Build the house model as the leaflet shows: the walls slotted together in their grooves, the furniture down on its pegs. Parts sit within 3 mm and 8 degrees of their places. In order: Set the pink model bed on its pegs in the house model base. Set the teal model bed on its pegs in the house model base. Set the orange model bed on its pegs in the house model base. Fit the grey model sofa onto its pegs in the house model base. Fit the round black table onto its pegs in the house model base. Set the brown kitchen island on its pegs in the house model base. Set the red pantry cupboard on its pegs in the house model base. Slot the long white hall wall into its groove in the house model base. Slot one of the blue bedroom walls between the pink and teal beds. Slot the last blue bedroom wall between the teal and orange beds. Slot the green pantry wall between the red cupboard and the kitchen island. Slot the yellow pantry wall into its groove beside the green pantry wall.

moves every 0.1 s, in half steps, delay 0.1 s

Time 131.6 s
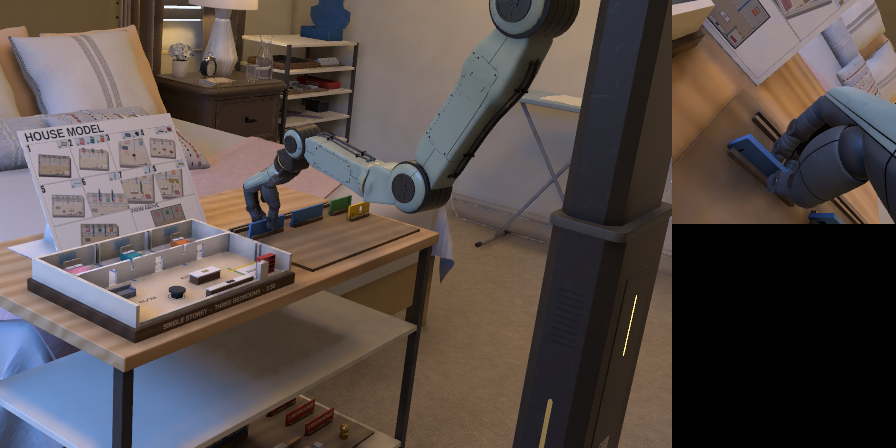C517 R478650731515596522419500559003t519544649i531566650m509566650r487549579e556597642

Rt502517494m499494497
Rr500500497
Rr500500497
R500498500r500500497
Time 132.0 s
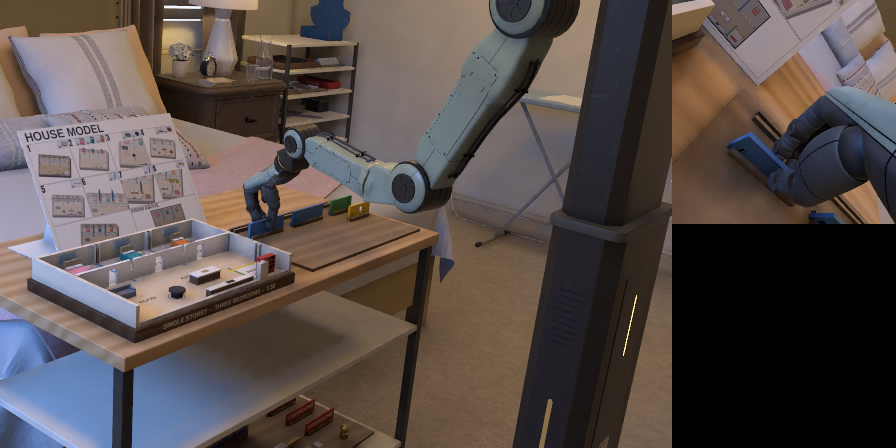C517 R478650731515596522419500559001t519546649i531566651m508566650r487549575e556597642

R500486500r500501497
R500470500r500501497
R500462500
R500464500r500501497
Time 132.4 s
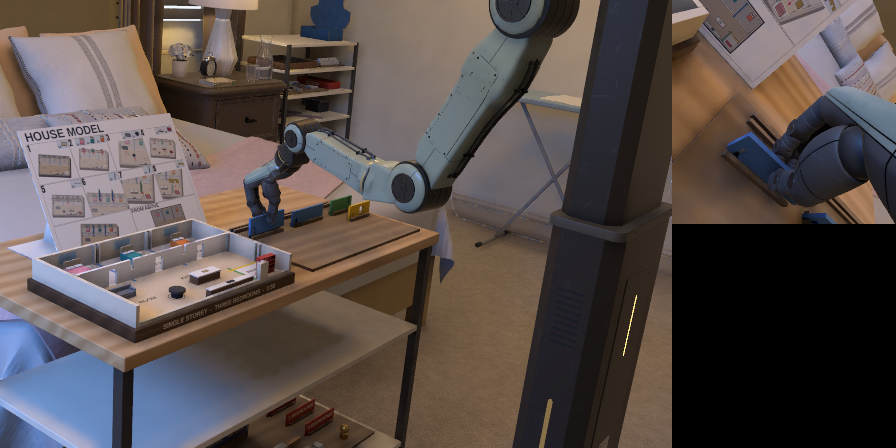C517 R478646731515596522419500559001t519546649i531566651m508567650r487550571e556597642

R500478500
hold
Ri498490496m500493496r500501498
hold
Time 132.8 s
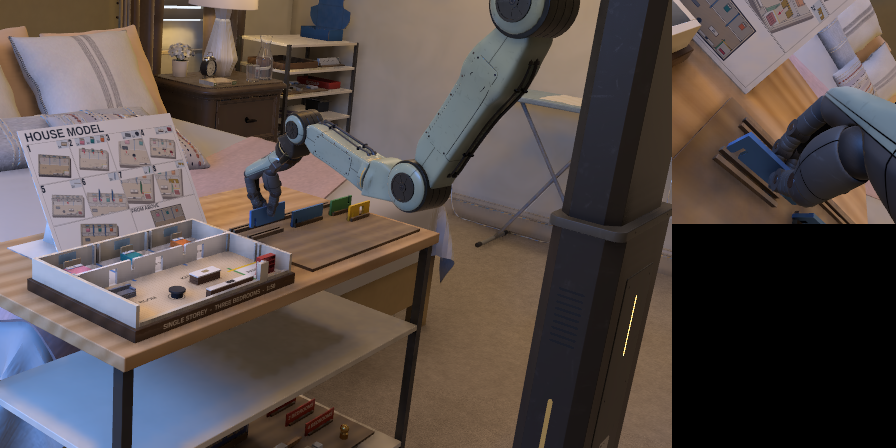C517 R478642731515596522419500559001t519546649i531566651m508567650r487550569e556596642

R499496498
R494484492500496500500
R486470481500492500500
R473464460500482500500
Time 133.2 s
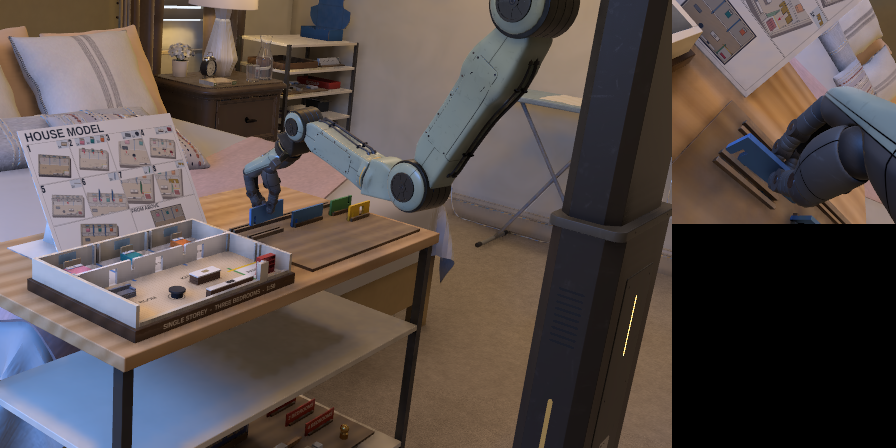C517 R478640729515596522418500557001t519546649i531565650m509567649r487551567e556596642

R458466441500472500500
R451474432498466501500
R449480428498464501500
R449486428498464501500
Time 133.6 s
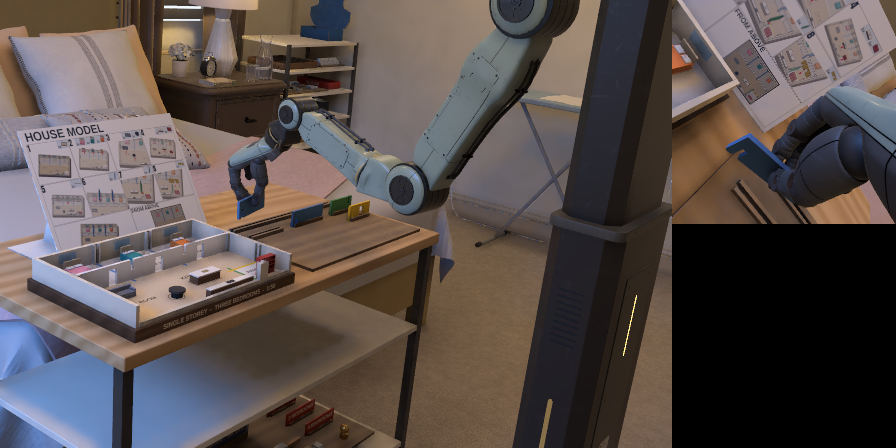C517 R468633717509596525408499538001t519546649i531565650m509567649r487551567e555597640

R449490428498464501500
R449492428498464501500
R449492428498464501500
R449494428498464501500
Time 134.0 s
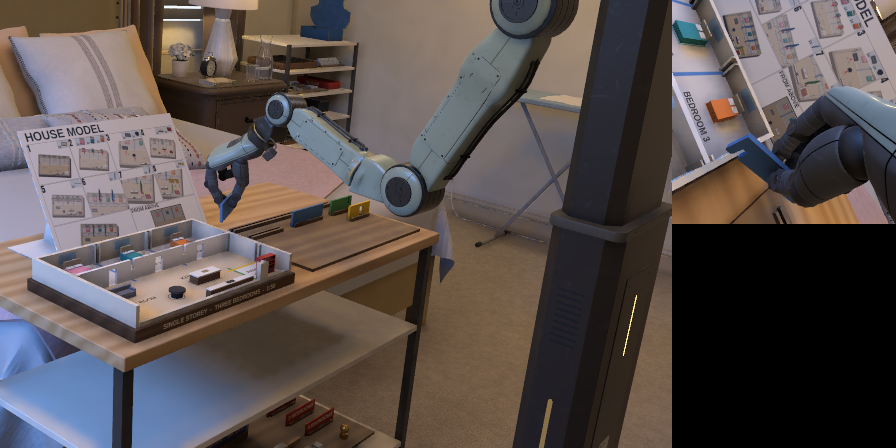C517 R456630701502596526401499512001t519546649i531565650m509567649r487551567e552597637

R447496430498464501500
R447496430498464501500
R449496428498466501500
R450498430498466501500
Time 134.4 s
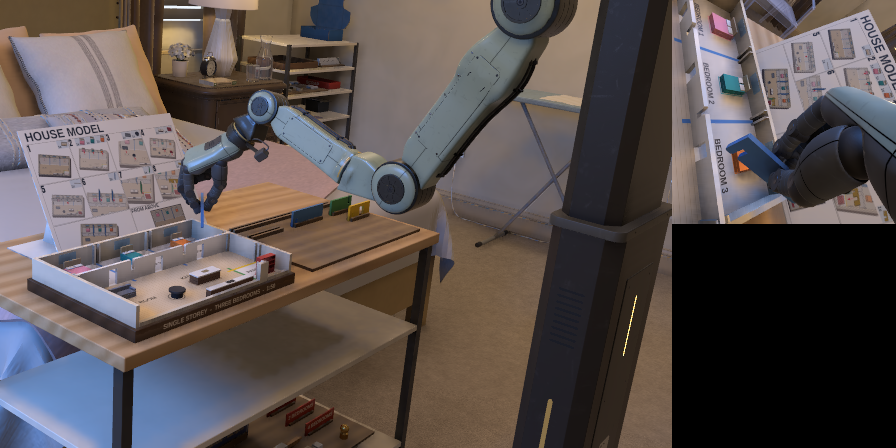C517 R444629685494597526401498484001t519546649i531565650m509567649r487551567e548595635

R448498431497464502500
R447500430497464502500
R448500431498464501500
R448500431498464501500t502515495i498492497
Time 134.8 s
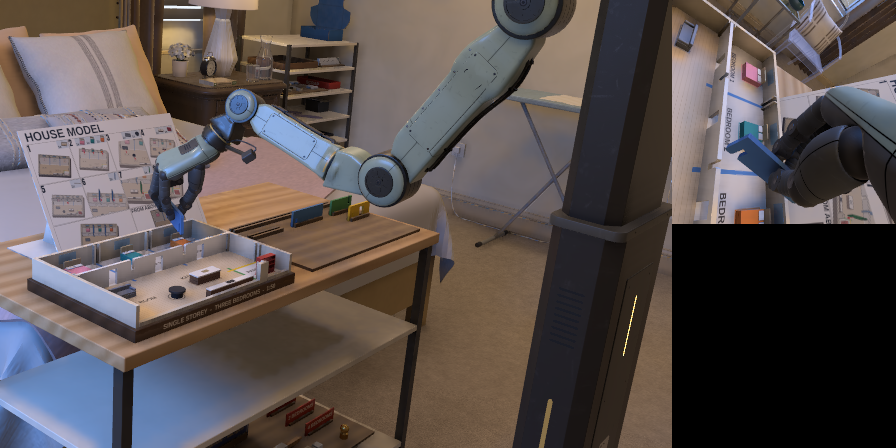C517 R433629669487597522409498458001t519546649i531565650m509567649r487551567e541592634

R448502431498464501500
R448506431498464501500
R448506431497466502500
R451508434497468502500
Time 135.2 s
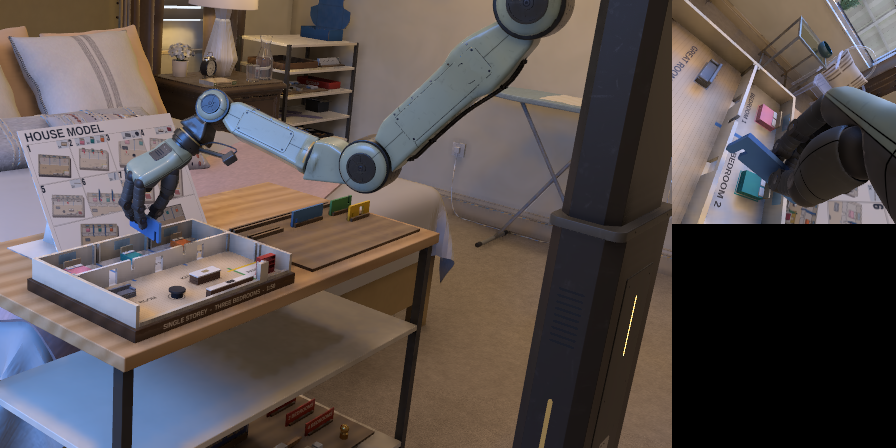C517 R421630653481597517424497435001t519546649i531566650m509567649r487551567e531586634

R456510441498470501500
R468514457498476501500
R480516473498486501500
R492512486498494501500
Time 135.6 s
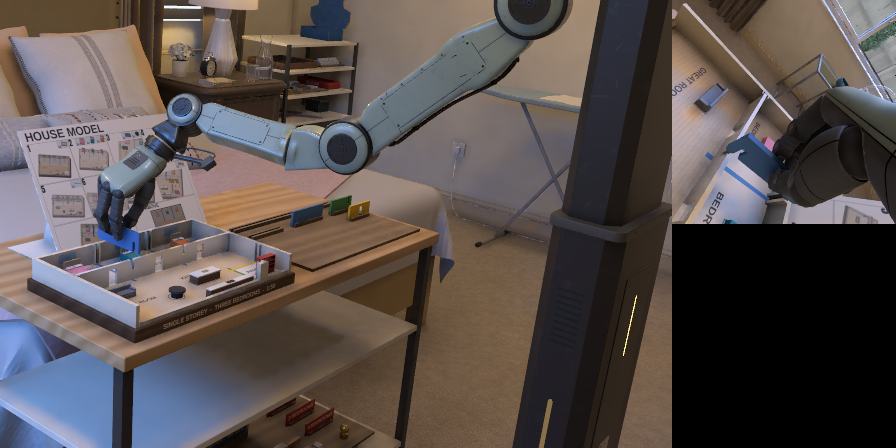C517 R412633641478597512439496421001t519546649i531566650m509567649r487551567e521578633

hold
hold
hold
hold
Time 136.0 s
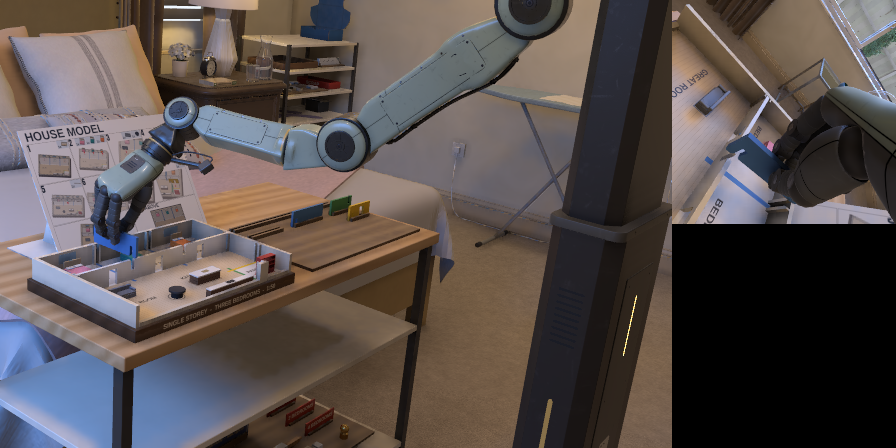C517 R411634640477597511440495420001t519546649i531566650m509567649r487551567e519577633

R500502503500502500500
R498506504
R500504503502502499500
hold
hold
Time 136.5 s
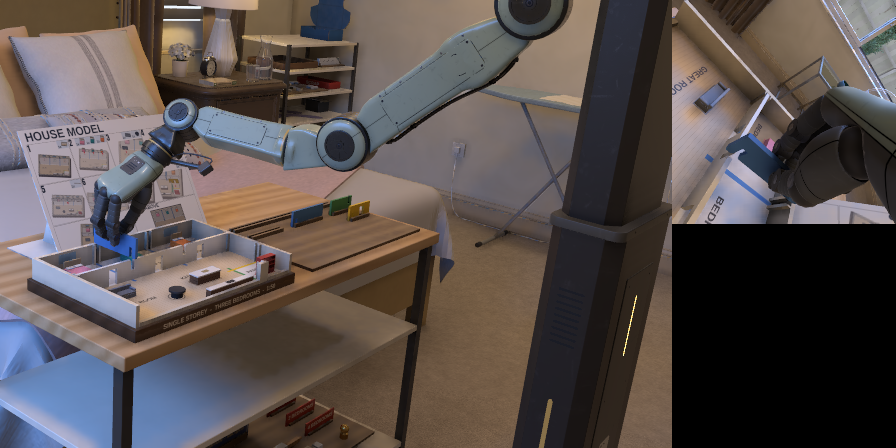C517 R411635641478597512439496421001t519546649i531566650m509567649r487551567e519577633

R502502499
R502504499
R500506500
R500508500
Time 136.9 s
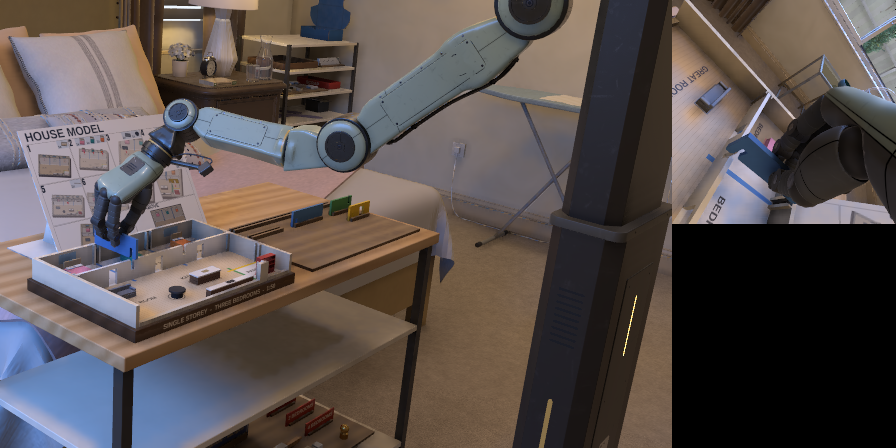C517 R411635641478597512439496421001t519546649i531566650m509567649r487551567e520577633

R500510500
R500510500
R500506500
hold
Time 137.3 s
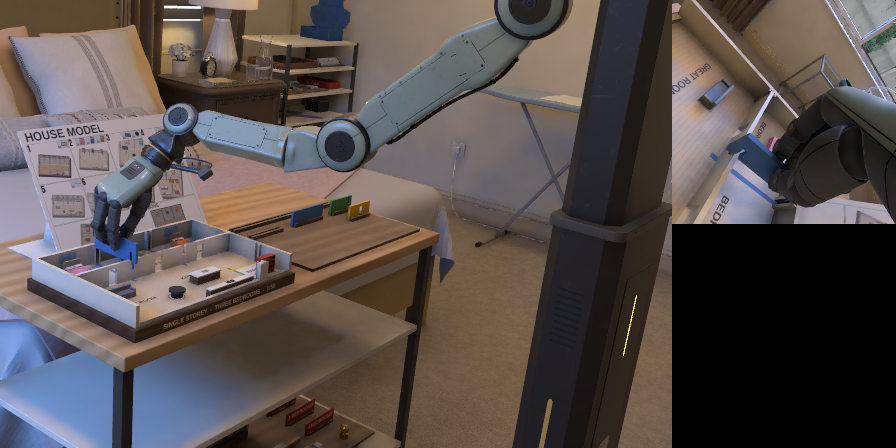C517 R411638641478597512439496421001t519546649i531566650m509567649r487551567e519577633

hold
hold
R501512502
R501522502
R500526500
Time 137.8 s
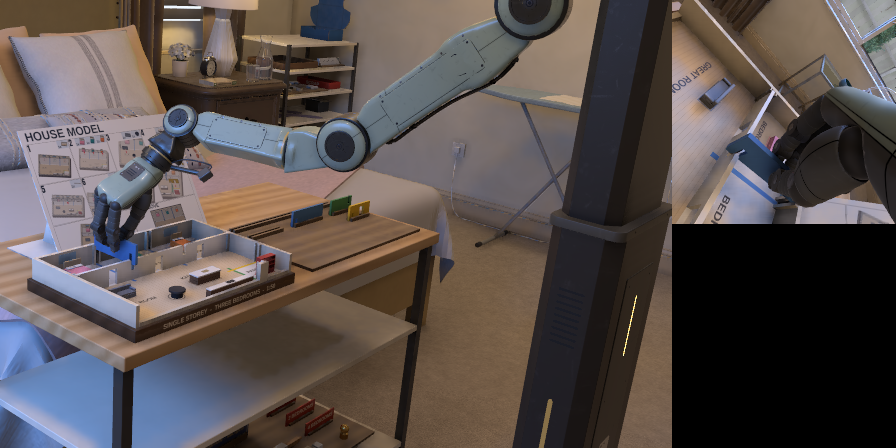C517 R411639641478597512439496421001t519546649i531566650m509567649r487551567e519577633

R500526500
R502526499
R500524500
R500514500
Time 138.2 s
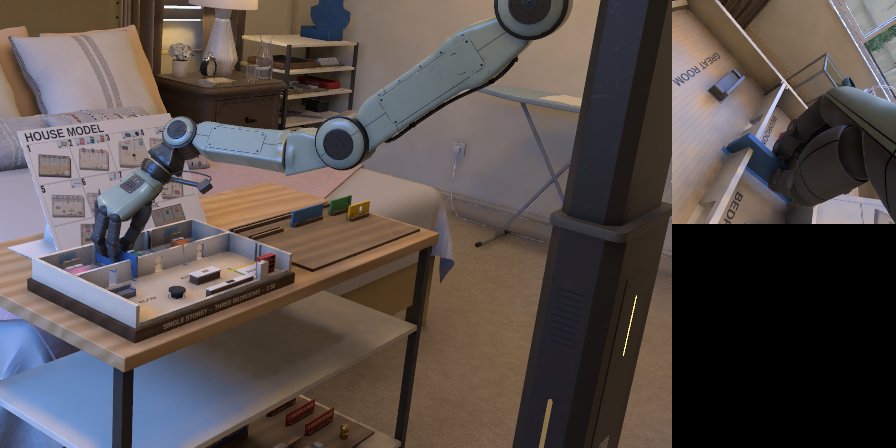C517 R411645641478597512439496421001t519546649i531566650m509567649r487551567e519576633

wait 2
Rt501511496i499494498m499494497
Rt500504499i500498499m500498499
Rt500499500i500501500m500501500
hold
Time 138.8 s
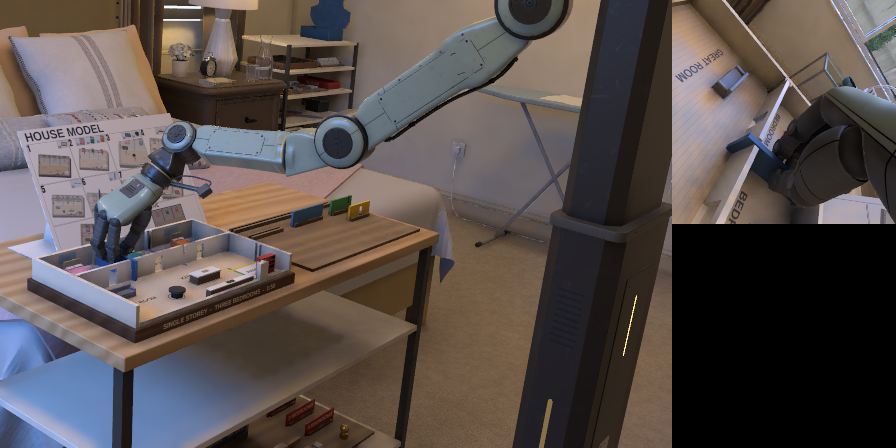C517 R411646641478597512439496421003t519545649i531566650m509567649r487551567e518575633

Rt500499500i500501500m500501500
R500502500i500501500m500501500
Rt500497500i500503500m500503500
Rt501495500i499506500m500505500r500499504
Ri500505500r500497507
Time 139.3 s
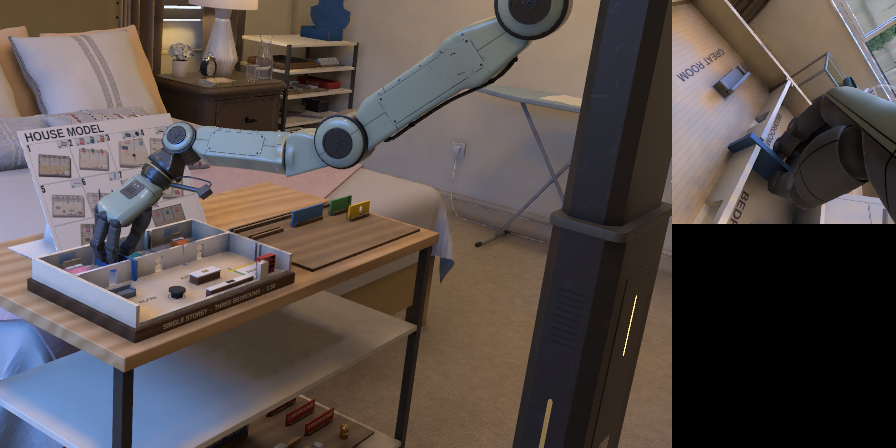C517 R411647641478597512439496421006t519544649i531568651m509569650r487551567e518575633

Rm500502500r500497508
Rt500499500r500499507
Rt500499500i500501499m499501500r500500506
hold
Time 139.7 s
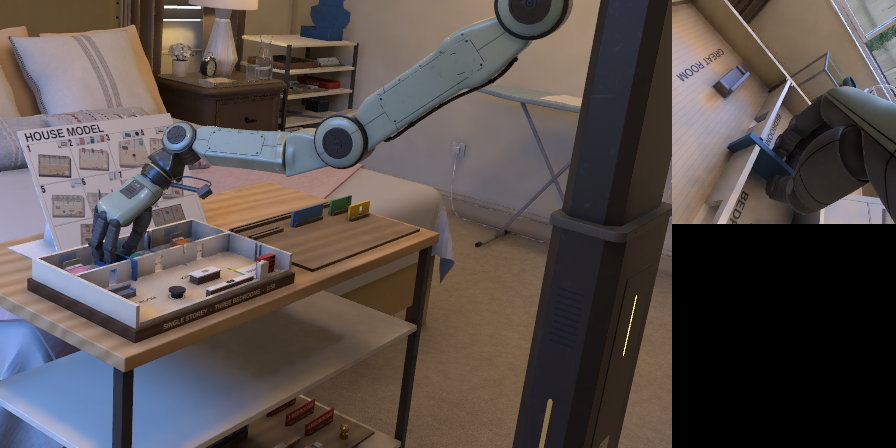C517 R411647641478597512439496421015t520539649i531573651m509573650r487548575e518575633

hold
R500496500r500500501
R500480500
R501462502t500498500i500502500m500502500
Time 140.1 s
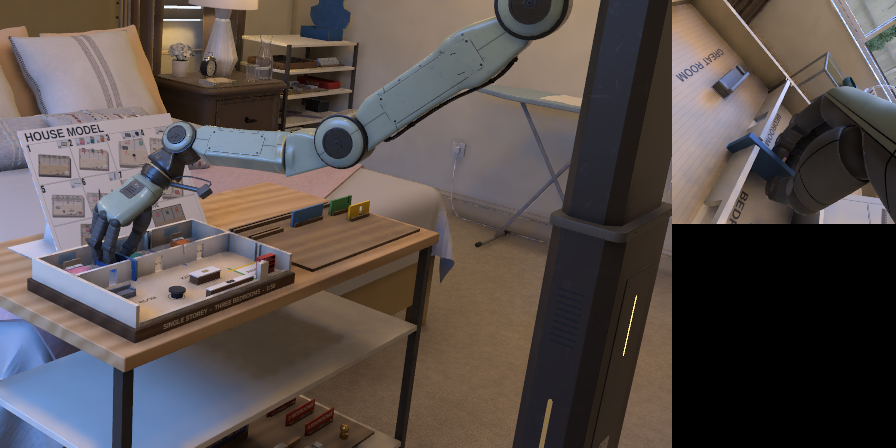C517 R411646641478597512439496421016t520539649i531574650m508574650r487548579e518575633

R505448506497502502500
R514442515496504505500
R530450537494510512500
R546464558489516518500
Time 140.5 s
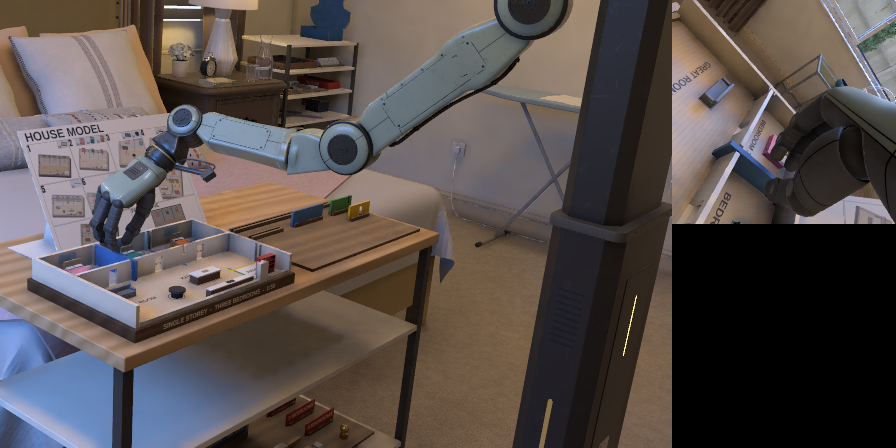C517 R412636642476596511438494422020t519537649i531576650m508576650r487548580e522579633

R558478574488518521500
R564486582491522524500
R565494584494524522500
R567500582497524520500
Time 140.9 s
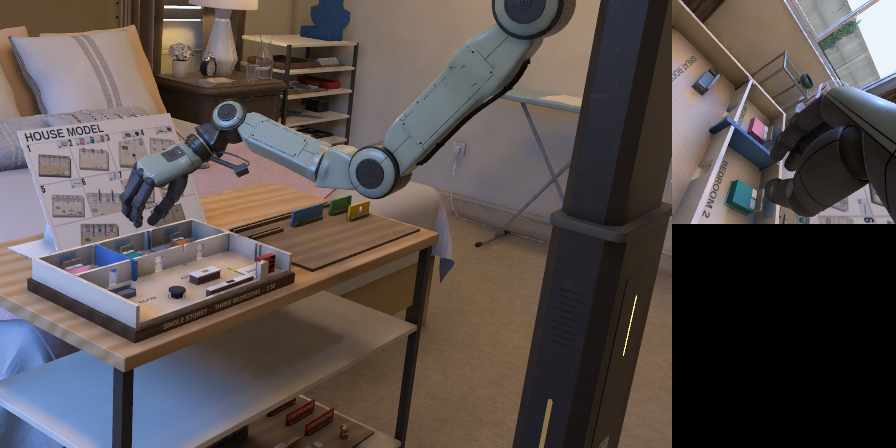C517 R424629657462592509430478432020t519537649i531576650m508576650r487548580e539591636

R565502584498524517500
R565504584499526516500
R564504582501528512500
R563506580504528509500
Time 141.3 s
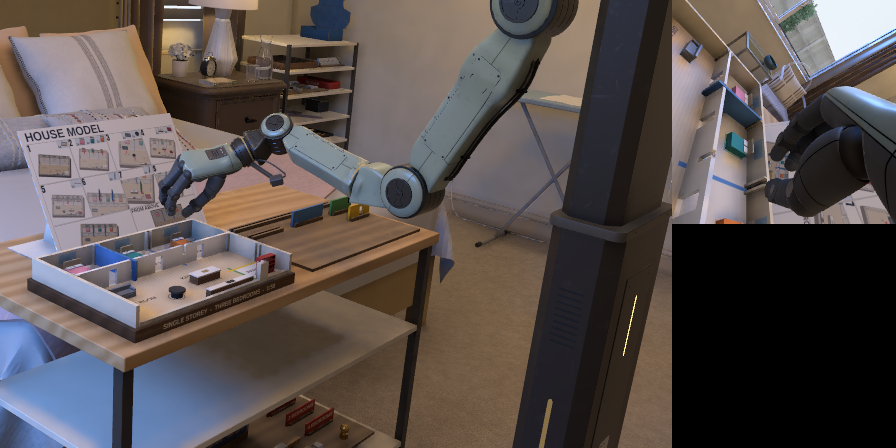C517 R438629676452586515423466447020t519537649i531576650m508576650r487548580e554598635

R563506580505528506500
R563508580504528505500
R561508582504530502500
R560510580506532501500
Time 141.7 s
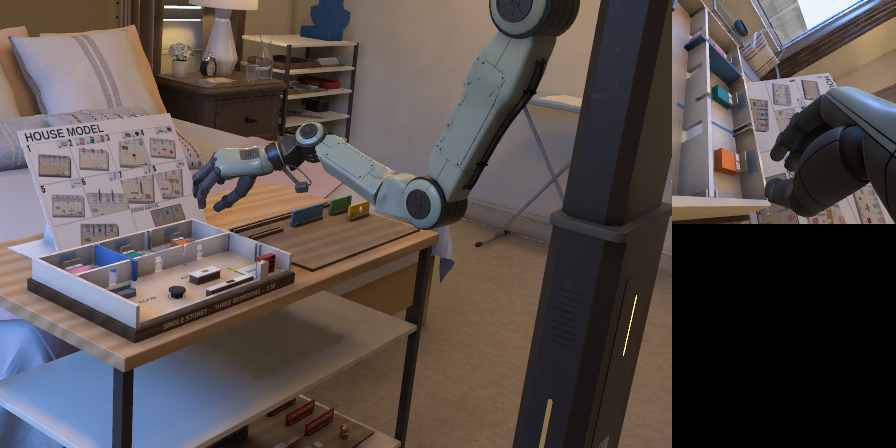C517 R452630694451583527415462463020t519537649i531576650m508576650r487548580e564602634

R560508580506532498500
R560508580504532495500
R558510581502534493500
R555510581503534490500
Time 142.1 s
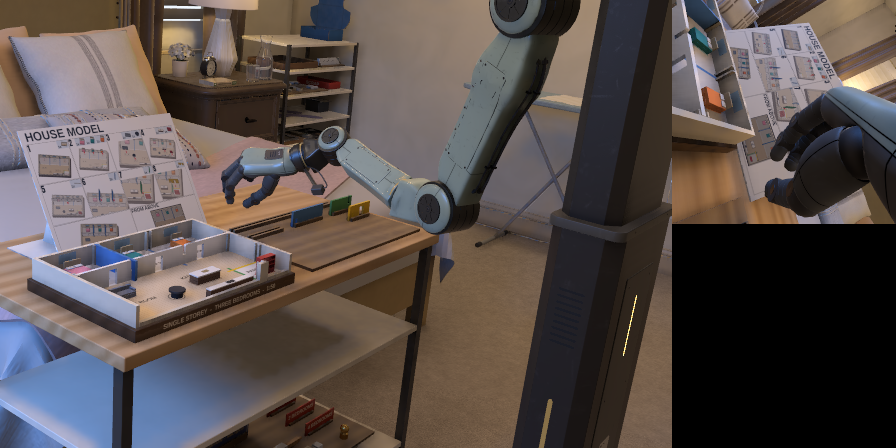C517 R466632713460583540408464483020t519537649i531576650m508576650r487548580e569603633

R554510579502534489500
R553510578500536487500
R551510574498536487500
R550508573498534487500
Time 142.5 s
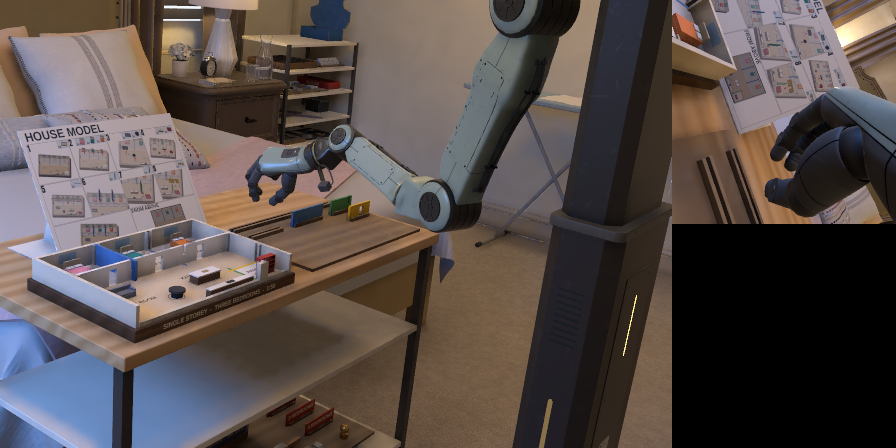C517 R479634731478585548405471508020t519537649i531576650m508576650r487548580e570603635

R547510570496534485500
R543510568494534485500
R542510566492532483500
R538510564491530482500
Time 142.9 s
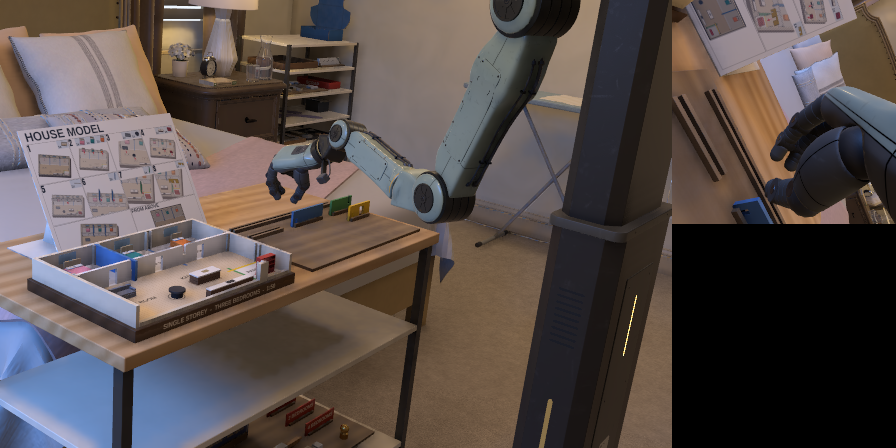C517 R490637746499588547408481533020t519537649i531576650m508576650r487548580e567600642

R534510559490530483500
R532510553489528486500
R524512539492522489500
R515510526494514492500
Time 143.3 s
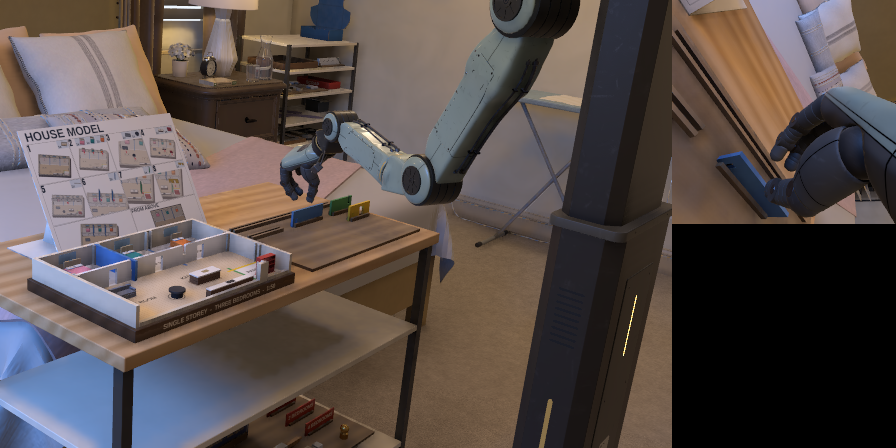C517 R500639759519590538416495554020t519537649i531576650m508576650r487548580e562594652

R507506512496506495500
hold
hold
hold
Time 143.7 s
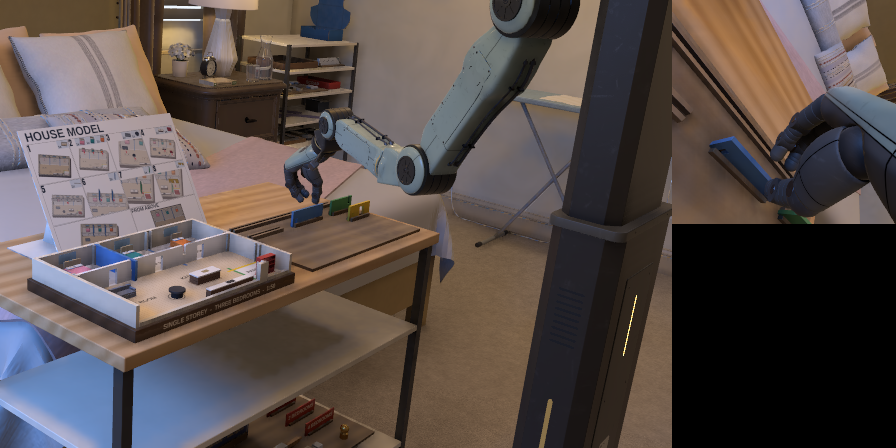C517 R502641763525591534419500559020t519537649i531576650m508576650r487548580e560592656

R497512500
R497526500
R497534500
R500534500502502499500
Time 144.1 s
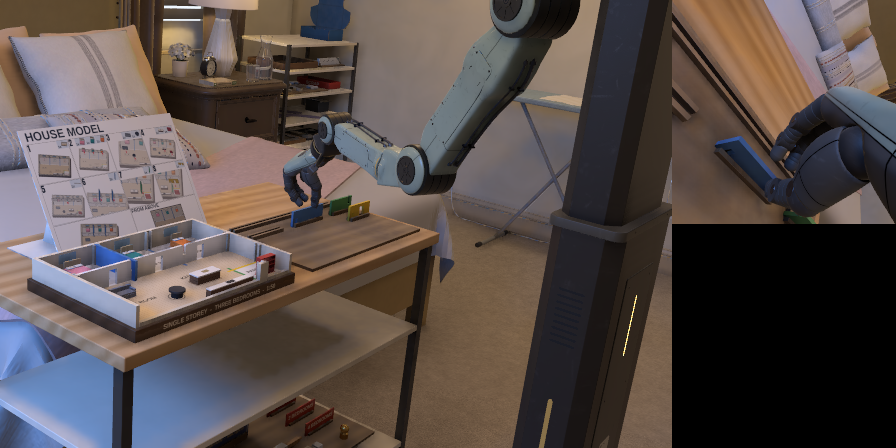C517 R502645762525591534419500559020t519537649i531576650m508576650r487548580e560592656

R500528500
R499520498
R499510498
R500504500
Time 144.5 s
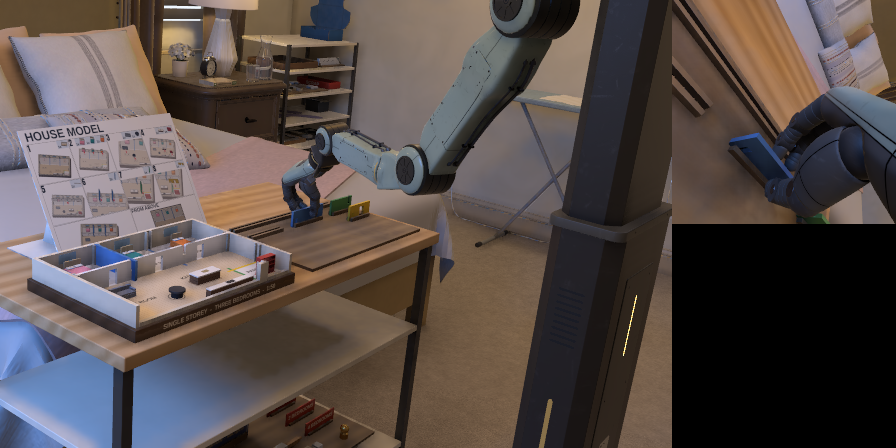C517 R502650762526590534420500560020t519537649i531576650m508576650r487548580e559592655

hold
Rt500503500m500499500
Rt500506500i500496500m500495500
hold
Rt500505500m500495500
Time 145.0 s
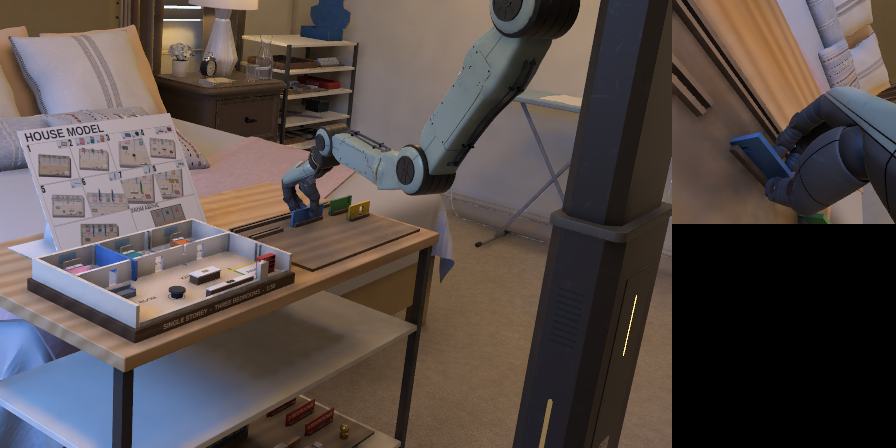C517 R502650763526590534420500560017t520539649i531575650m508575650r487548580e559592656

Rt500505500i500496500m500495500
Rt500505500i500496500m500495500
Rt500505500i500496500m500495500
Rt500500499i500496500m501500500
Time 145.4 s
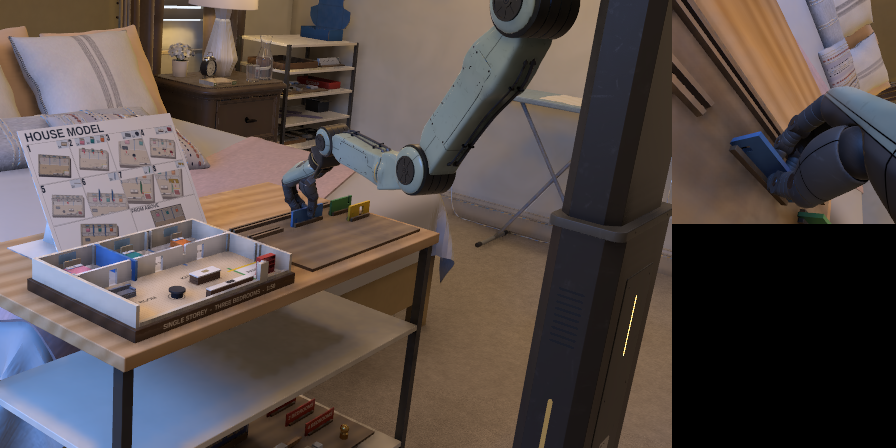C517 R502650763526590534420500560005t520545649i531570650m508568650r487548580e559592655

Rt500500499i500496500
Ri500496500m500501499
Rt500506499i500500499m499497499
Rt501512497i499498499m499494498r500500497
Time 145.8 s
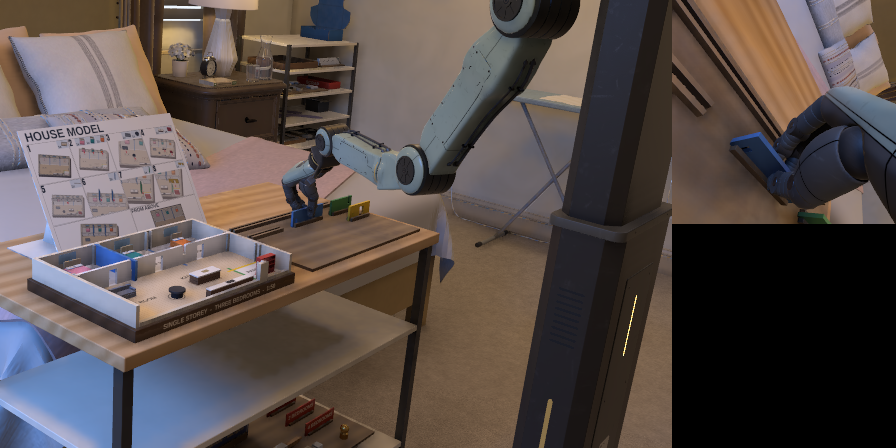C517 R502650763526590534420500560004t520544649i531567650m509568650r487548580e559592655

Rt502518495i498495498m499492497r500500496
Ri498493498m500492497
Ri499493497m500492496r500500497
Rr500500497
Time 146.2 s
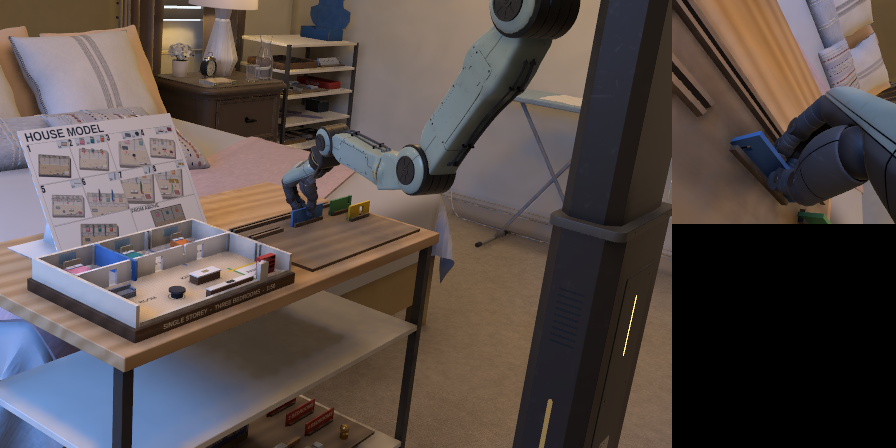C517 R502650762526590534420500560001t520547649i530567650m508567650r487548576e559592655

Rr500500497
Rt501515495r500501497
R500498500r500501497
R500486500
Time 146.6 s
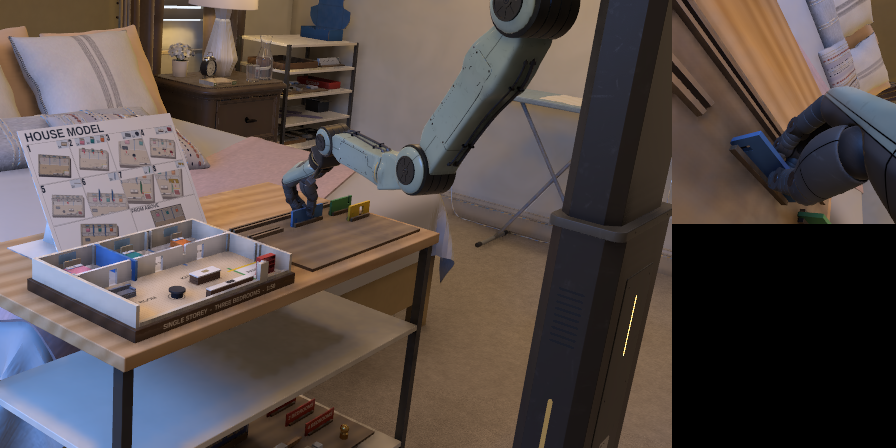C517 R502650763526590534420500560001t520547649i531567649m509567650r487549572e559592655

R500472500r500501497
R500464500
R500464500
R500476500r500501498
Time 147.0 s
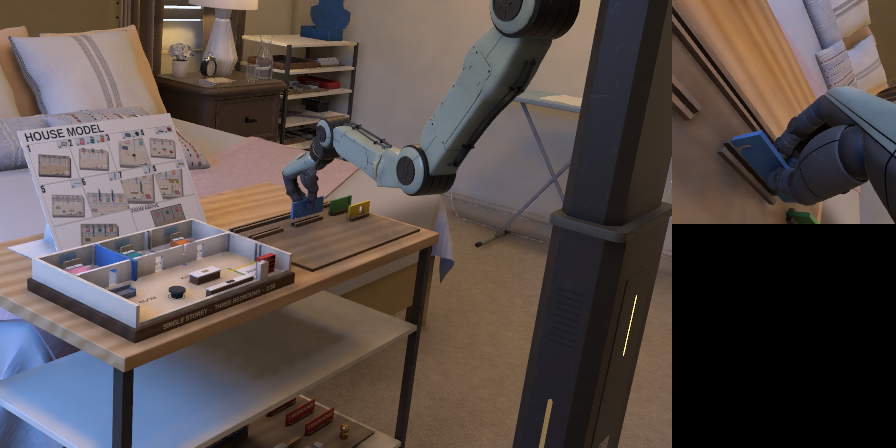C517 R502644763525590535420500560001t520547649i531567649m509567650r487550569e560592655

hold
hold
hold
R490492487500494500500
R480482470500486500500
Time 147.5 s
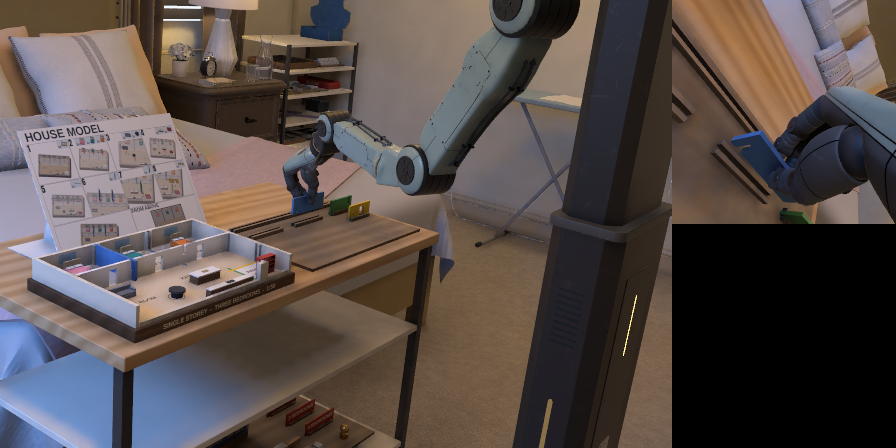C517 R502642763526590534420500560001t520547649i531567649m509567650r487551567e560592655

R468480451500478500500
R458484437500470500500
R450484430500466500500
R447486425498466501500
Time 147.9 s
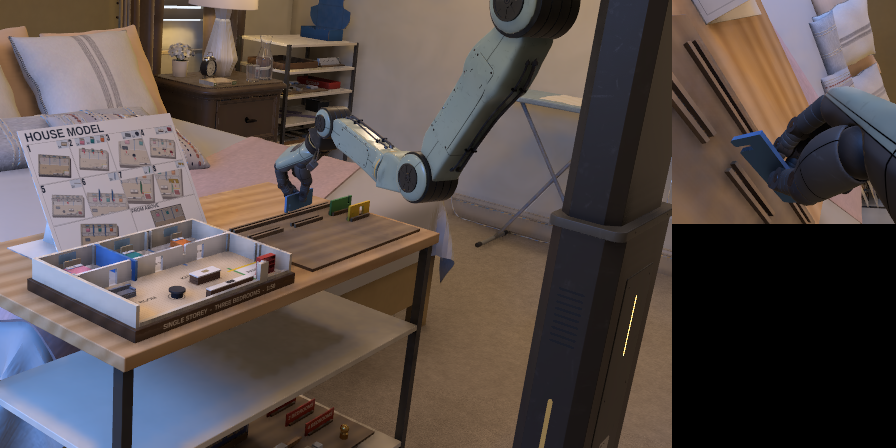C517 R495638753520590539411500546001t520547649i531567649m509567650r487551567e560595650

R447488425498466501500
R448490424500464500500
R449490426500464500500
R448492427498464501500
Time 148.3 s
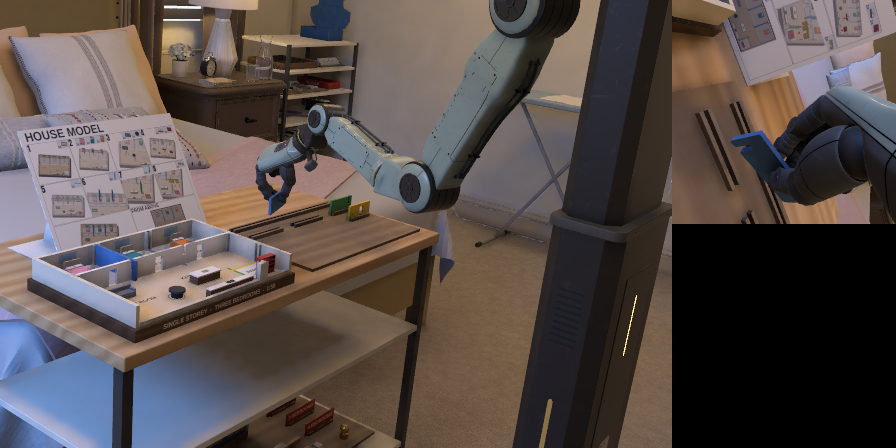C517 R483635736509590543402500521001t520547649i531567649m509567650r487551567e561597644

R446492425498464501500
R448494427498464501500t502514495m499491496r500501500
R448494427498464501500
R448494427498464501500
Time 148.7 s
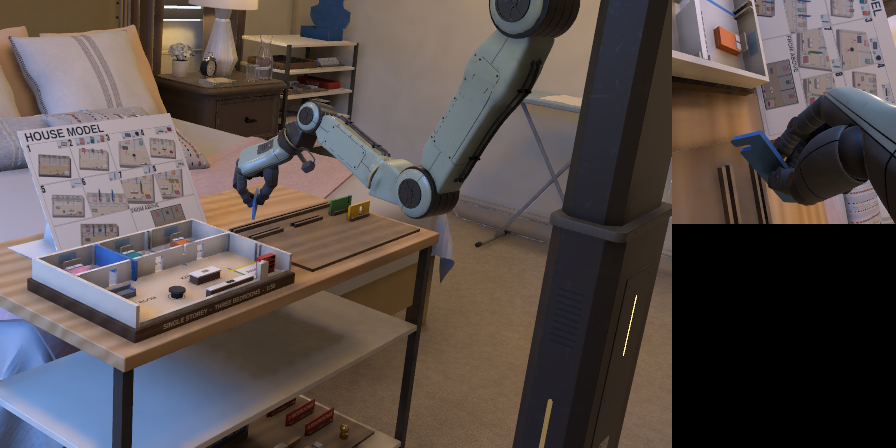C517 R471634720496590544400499493001t520547649i531567649m509567650r487551567e560599640

R448494427498464501500
R448494427498464501500
R448494427498464501500
R446496428498464501500
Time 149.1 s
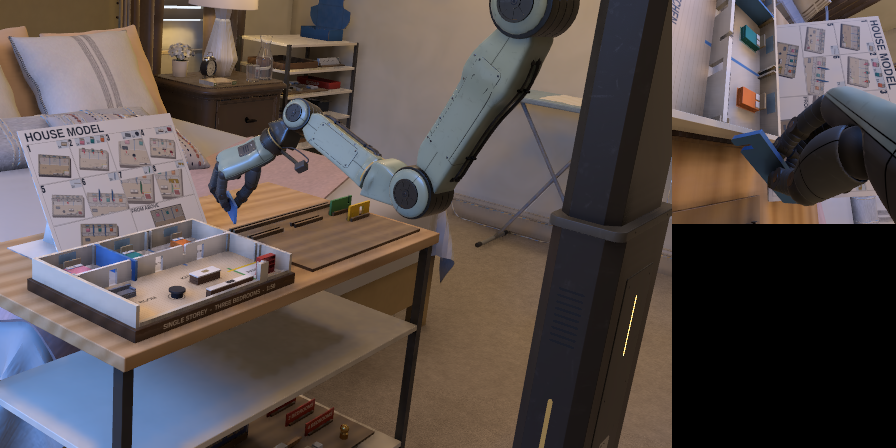C517 R458632703484590541406499466001t520547649i531567650m509567650r487552567e556598638

R446496428498466501500
R447498430498466501500
R447498430498464501500
R447498430498464501500
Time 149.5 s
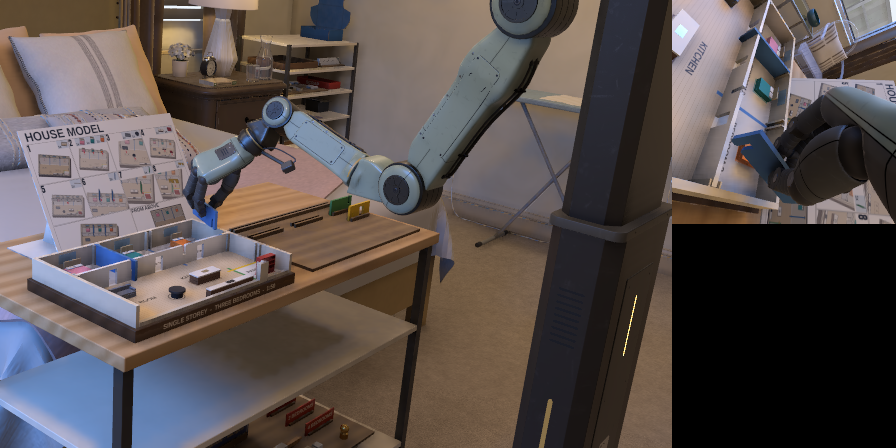C517 R446632687474590535418498442001t520547649i531567650m509567650r487552567e550596637

R451504432500466500500
R454508439500470500500
R466512455498476501500
R480514470498484501500
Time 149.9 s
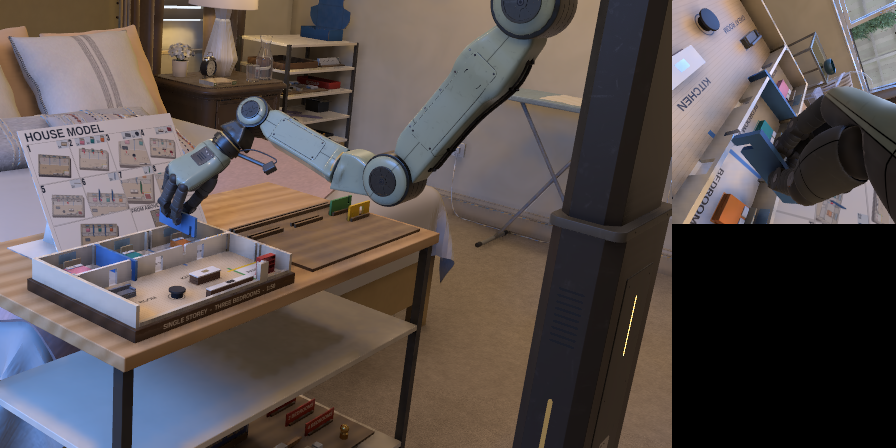C517 R435632672466590527436499424001t520547649i531567650m509567650r487552567e542592637

R492510486
hold
hold
R501502502500498500500
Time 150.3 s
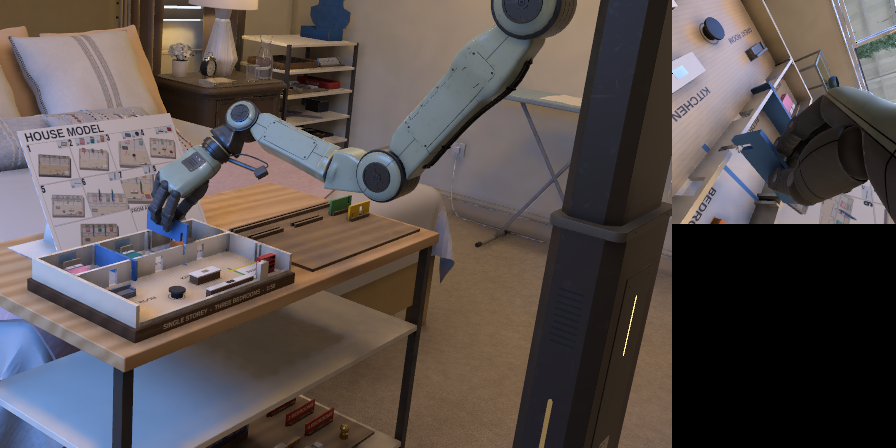C517 R432634668464590524441498419001t520547649i531567650m509567650r487552567e540591637

R500506503500496497500
R498504501500496497500
R500502500
hold
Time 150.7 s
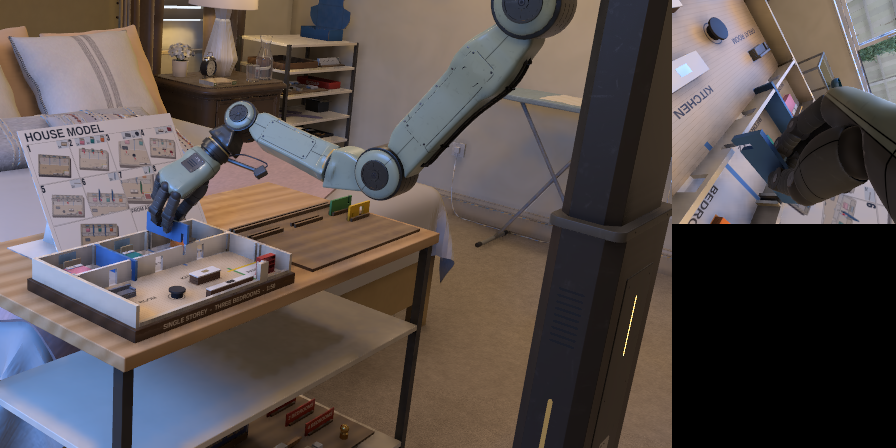C517 R432635668464590524443499418001t520547649i531567650m509567650r487552567e539590638

hold
hold
R501502502
R501506502
